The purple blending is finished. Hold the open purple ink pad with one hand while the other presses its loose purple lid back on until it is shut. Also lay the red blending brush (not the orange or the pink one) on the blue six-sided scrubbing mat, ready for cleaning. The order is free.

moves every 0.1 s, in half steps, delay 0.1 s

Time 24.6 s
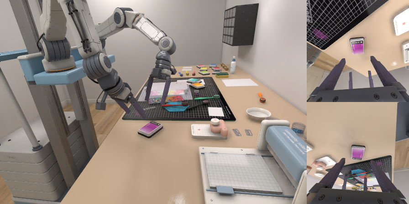C523 R477574399532587539422500563080e433455399 L494572421470588464577500436080e464482486

hold
hold
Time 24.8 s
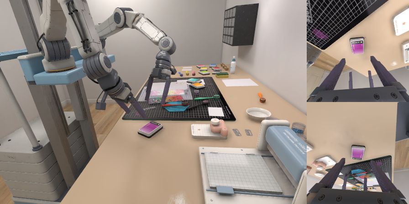C523 R477574399532587539422500563080e433455399 L494572421470588464577500436080e464482486

hold
hold
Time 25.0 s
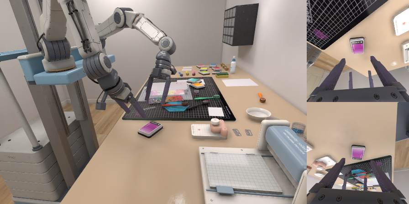C523 R477574399532587539422500563080e433455399 L494572421470588464577500436080e464482486

hold
hold
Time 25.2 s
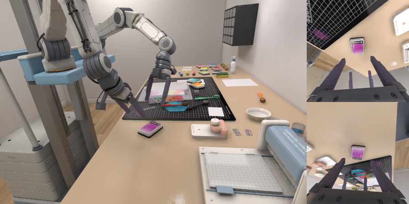C523 R477574399532587539422500563080e433455399 L494572421470588464577500436080e464482486

done
